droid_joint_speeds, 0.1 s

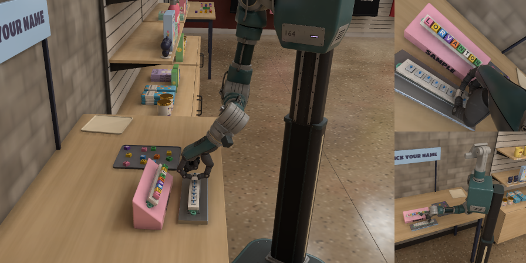R joints 2 9 -27 102 -29 -95 81, 441 -142 43, 1 0 -100, 54 -84 1, 5, tips 18 33 107, 19 61 108, 7 45 62, -10 42 56, -22 41 51. Torso joints 860. Base. Camera 1329 456 678, -76 -51 -41, -56 83 2

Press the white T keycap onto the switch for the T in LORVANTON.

[0.05, 0.11, -0.12, -0.05, 0.10, -0.01, 0.15, 1.00, 0.000, 0.000, 0.000, 0.000, 0.000, 0.000, 0.000, 0.000, 0.000, 0.000, 0.000, 0.000, 0.000, 0.000, 0.000, 0.001, 0.000, 0.000, 0.00]
